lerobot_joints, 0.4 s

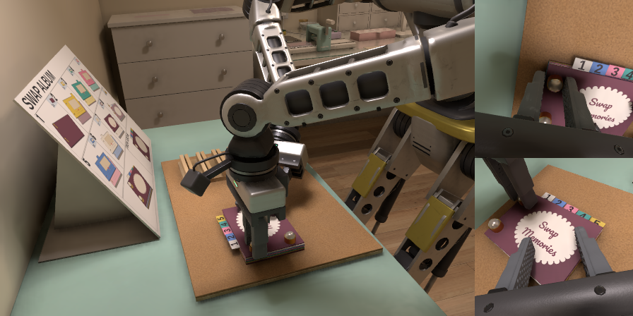R joints 88 -3 -129 85 3 -34 -67, 488 165 41, 57 63 -53, 74 -67 0, 48. L joints 85 41 -104 76 -89 73 -143, 522 258 40, 0 0 -100, 3 -100 0, 23. Torso joints 383. Base. Camera 651 676 404, -23 -86 -45, -96 28 -5
{"right_j1.pos": 87.8, "right_j2.pos": -3.5, "right_j3.pos": -129.0, "right_j4.pos": 84.8, "right_j5.pos": 2.8, "right_j6.pos": -33.5, "right_j7.pos": -67.0, "right_grip.pos": 44, "left_j1.pos": 85.3, "left_j2.pos": 40.6, "left_j3.pos": -103.7, "left_j4.pos": 75.8, "left_j5.pos": -89.3, "left_j6.pos": 73.0, "left_j7.pos": -142.9, "left_grip.pos": 21, "t1.pos": 382.7, "forward.pos": 0.0, "left.pos": 0.0, "turn_left.pos": 0.0}

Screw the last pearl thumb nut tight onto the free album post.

{"right_j1.pos": 87.2, "right_j2.pos": -4.4, "right_j3.pos": -130.2, "right_j4.pos": 83.5, "right_j5.pos": 4.2, "right_j6.pos": -32.4, "right_j7.pos": -67.4, "right_grip.pos": 44, "left_j1.pos": 85.6, "left_j2.pos": 40.3, "left_j3.pos": -104.5, "left_j4.pos": 75.4, "left_j5.pos": -88.9, "left_j6.pos": 72.5, "left_j7.pos": -91.9, "left_grip.pos": 21, "t1.pos": 383.3, "forward.pos": -0.1, "left.pos": -0.1, "turn_left.pos": 0.0}
